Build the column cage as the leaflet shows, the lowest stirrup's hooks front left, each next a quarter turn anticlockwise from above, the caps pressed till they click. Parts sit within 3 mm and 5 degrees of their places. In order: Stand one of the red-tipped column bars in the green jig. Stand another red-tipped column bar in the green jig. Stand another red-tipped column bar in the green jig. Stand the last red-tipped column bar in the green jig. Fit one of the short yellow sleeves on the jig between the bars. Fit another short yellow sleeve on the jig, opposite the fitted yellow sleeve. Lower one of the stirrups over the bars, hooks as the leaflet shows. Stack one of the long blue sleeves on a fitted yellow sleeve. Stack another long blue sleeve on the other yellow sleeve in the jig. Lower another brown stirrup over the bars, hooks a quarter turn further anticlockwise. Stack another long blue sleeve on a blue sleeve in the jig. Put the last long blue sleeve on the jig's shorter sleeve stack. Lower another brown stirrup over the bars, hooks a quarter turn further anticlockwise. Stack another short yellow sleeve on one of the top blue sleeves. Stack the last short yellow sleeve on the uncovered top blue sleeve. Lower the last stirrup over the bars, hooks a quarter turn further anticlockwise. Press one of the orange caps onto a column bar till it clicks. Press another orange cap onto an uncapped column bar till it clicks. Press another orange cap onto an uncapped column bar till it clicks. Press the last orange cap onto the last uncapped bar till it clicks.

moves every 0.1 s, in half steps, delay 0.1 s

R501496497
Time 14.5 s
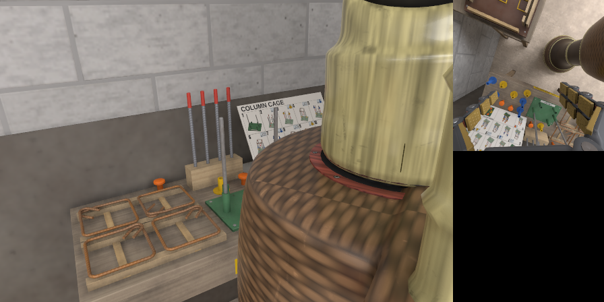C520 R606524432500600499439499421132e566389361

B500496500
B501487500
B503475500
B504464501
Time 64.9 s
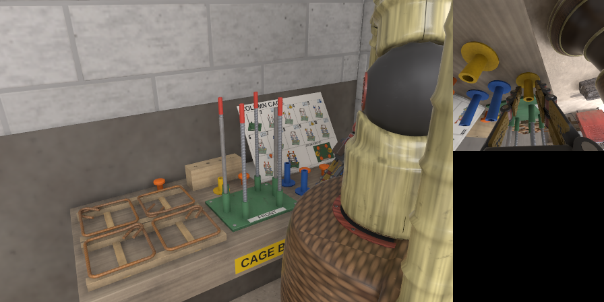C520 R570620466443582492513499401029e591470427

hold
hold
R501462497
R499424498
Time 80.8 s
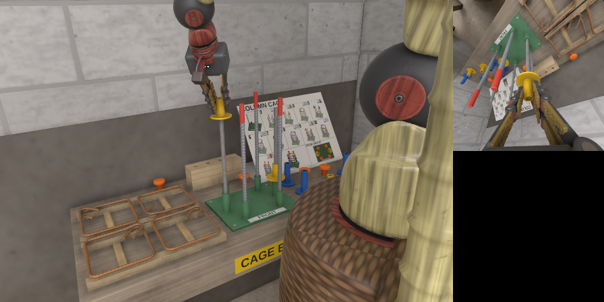C520 R495544456513582556403501522020e547420364

R504558499
R502578499
R502594499
R502602499
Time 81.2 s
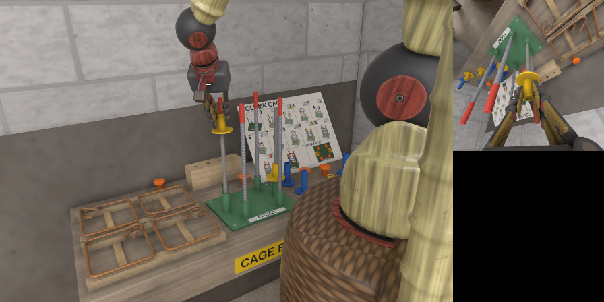C520 R496553456513582556403501523020e542424369

R503606497e449554546
R503604497
R503606497
R503602497
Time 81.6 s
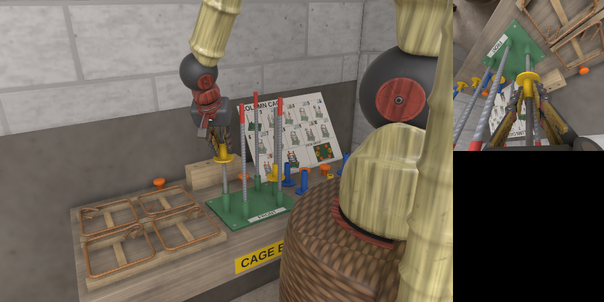C520 R496577456514582556403501523020e532434378

R503594497
R501580497
R504558499
R504538499e484530519
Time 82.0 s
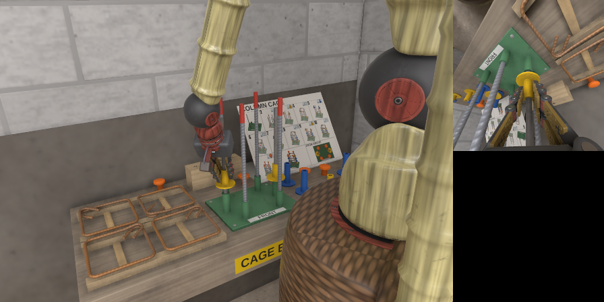C520 R496596456514582556403501523020e524448384

R502516499e489512511
Re493506509
hold
hold
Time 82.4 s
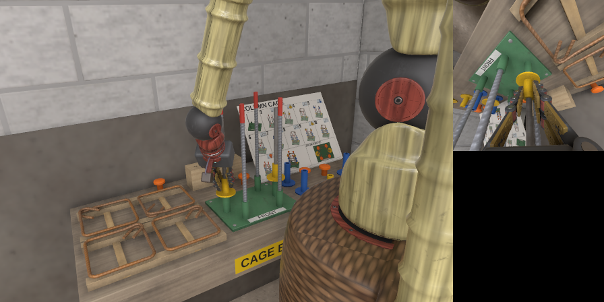C520 R496602456513582556403500522020e522451385

R504500499498500501518
hold
hold
hold
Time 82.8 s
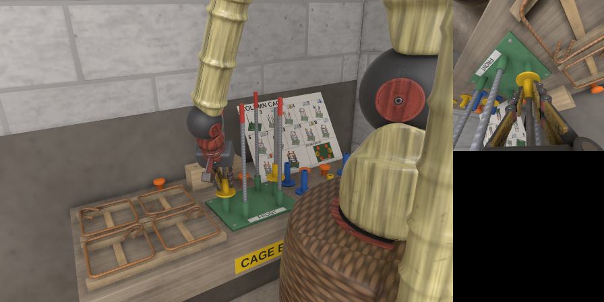C520 R496602456513582555403500522019e523451386

hold
R502498499
hold
hold
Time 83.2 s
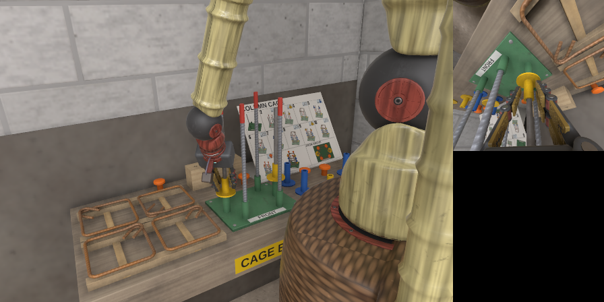C520 R496602455513582555403500522037e522452386

hold
hold
R496480474
R489462444500500500478
R476444417498500501500
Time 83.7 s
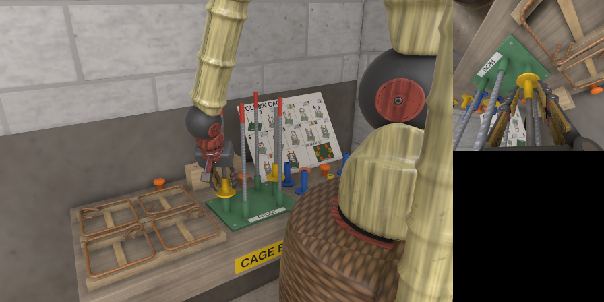C520 R495600452513582555403500522038e523451385

R468442412492502501500
R450460438475508501500
R433490477460512501500
R422528515451514500500e426508580
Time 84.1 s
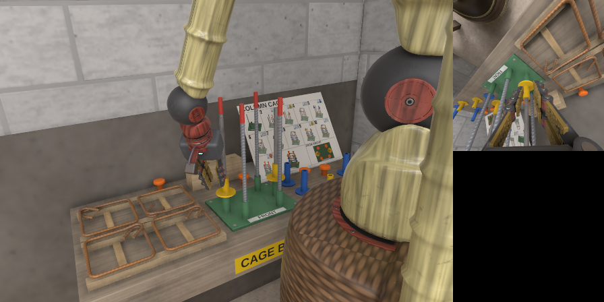C520 R487591438514587547403502525019e523441376

R429556532453512501500e432544589
R451572528464510501500e441562581
R476572516477506502500
R491560505
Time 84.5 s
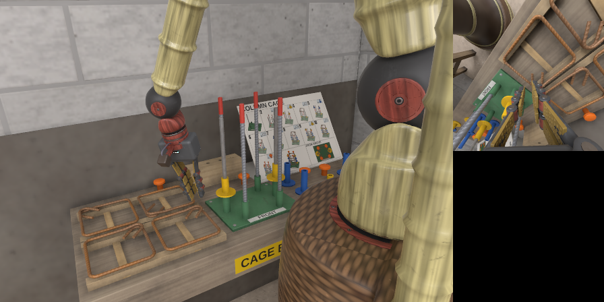C520 R474603443517597519406511531016e510446391

R498544501
R502524499
hold
R501498502
